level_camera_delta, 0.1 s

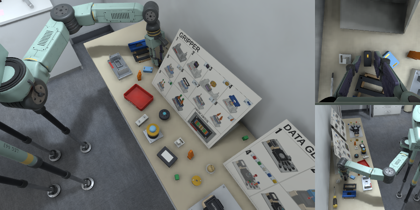R 5 742 697, 13 98 -16, -76 0 -65, 36. Base. Camera 784, 0 87 49, 100 0 0

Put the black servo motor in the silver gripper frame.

R499503500 B500500500
